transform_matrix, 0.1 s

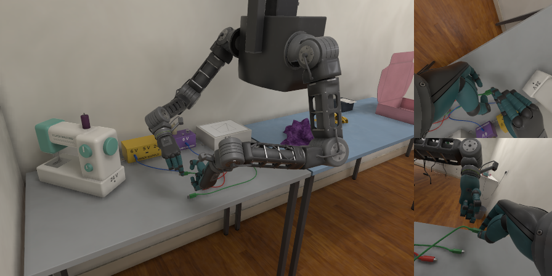R 473 89 926, -19 28 -94, 30 93 21, 0, tips 15 39 124, 17 55 125, 6 45 63, -10 43 56. L 450 119 933, 15 -97 -19, -6 -20 98, 13, tips 17 -27 106, 18 -67 108, 6 -44 74, -10 -40 66. Base. Camera 841 881 1443, -47 -78 -40, -86 51 1
right matrix: -0.935 0.304 -0.185 0.473 0.247 0.929 0.276 0.089 0.256 0.212 -0.943 0.926; gripper: 0.000; thumb: 0.015 0.039 0.124; index: 0.017 0.055 0.125; middle: 0.006 0.045 0.063; ring: -0.010 0.043 0.056
left matrix: 0.987 -0.062 0.146 0.450 0.131 -0.198 -0.971 0.119 0.089 0.978 -0.187 0.933; gripper: 0.013; thumb: 0.017 -0.027 0.106; index: 0.018 -0.067 0.108; middle: 0.006 -0.044 0.074; ring: -0.010 -0.040 0.066
base: 0.000 0.000 0.000

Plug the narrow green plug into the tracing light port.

right matrix: -0.934 0.304 -0.186 0.473 0.247 0.929 0.276 0.089 0.256 0.212 -0.943 0.926; thumb: 0.021 0.065 0.112; index: 0.021 0.029 0.111
left matrix: 0.977 -0.068 0.204 0.450 0.189 -0.180 -0.965 0.105 0.103 0.981 -0.163 0.923; middle: 0.006 -0.044 0.073
